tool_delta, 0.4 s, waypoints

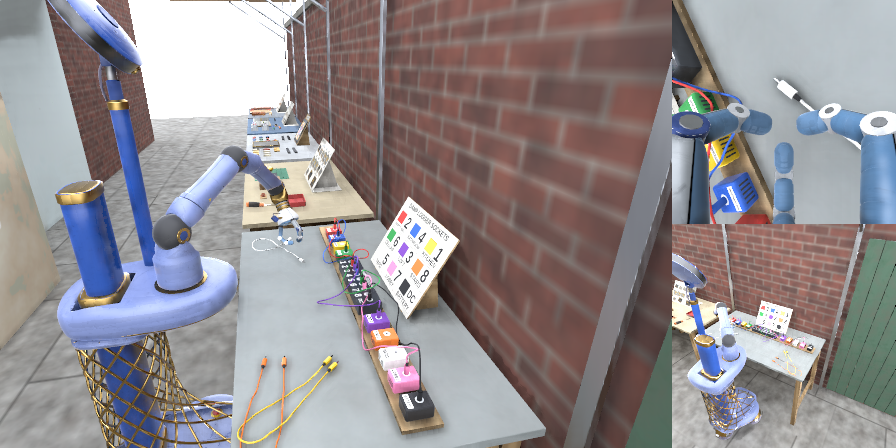R -176 708 1521, 35 82 -44, -48 57 67, 25, tips 0 -20 133, 18 10 132, -18 10 133. Base. Camera 1618, -1 38 92, 100 2 0

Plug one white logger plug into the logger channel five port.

R508507528500501497501i500500500m500500500 B500500500
